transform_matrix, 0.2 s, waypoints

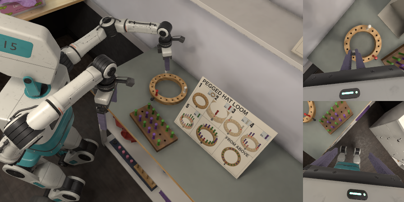R 372 -25 316, 0 0 -100, 0 -100 0, 128. L 552 474 139, 16 4 -99, 27 -96 1, 14. Base. Camera 590 -592 1178, -6 61 -79, 98 19 8
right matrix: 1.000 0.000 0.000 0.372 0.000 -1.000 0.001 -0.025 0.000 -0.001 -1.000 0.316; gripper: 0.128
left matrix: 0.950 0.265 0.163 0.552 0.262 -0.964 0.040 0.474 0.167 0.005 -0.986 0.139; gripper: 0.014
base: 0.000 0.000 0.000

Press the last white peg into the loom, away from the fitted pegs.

left matrix: 0.940 0.299 0.166 0.547 0.293 -0.954 0.056 0.504 0.176 -0.004 -0.984 0.131; gripper: 0.000
